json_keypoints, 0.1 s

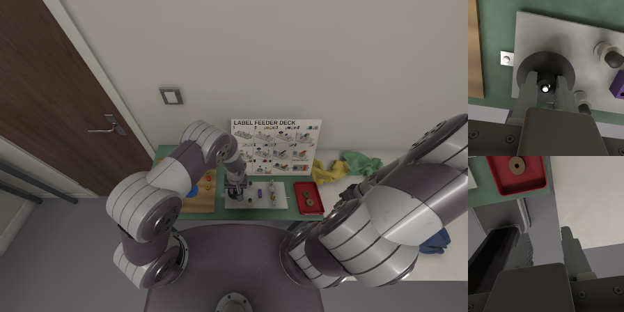R 225 -405 1045, 1 0 -100, 1 -100 0, 39. L 353 -8 915, 1 0 -100, 0 -100 0, 23. Base. Head 0 55. Camera 13 -2 1685, 57 0 -82, 0 -100 0
{"right": {"points": [223.8, -404.7, 1164.5, 224.3, -375.8, 1044.4, 224.7, -434.4, 1044.6]}, "left": {"points": [352.8, -7.9, 1034.8, 353.4, -29.6, 914.9, 353.4, 13.6, 914.8]}, "base": [0.0, 0.0, 0.000], "head": [0.000, 0.961]}

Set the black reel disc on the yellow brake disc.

{"right": {"points": [224.0, -404.7, 1164.4, 224.5, -375.9, 1044.3, 224.9, -434.5, 1044.5]}, "left": {"points": [352.6, -7.8, 1017.4, 353.4, -18.0, 897.4, 353.4, 2.0, 897.3]}, "base": [0.1, 0.0, 0.000], "head": [0.002, 0.960]}
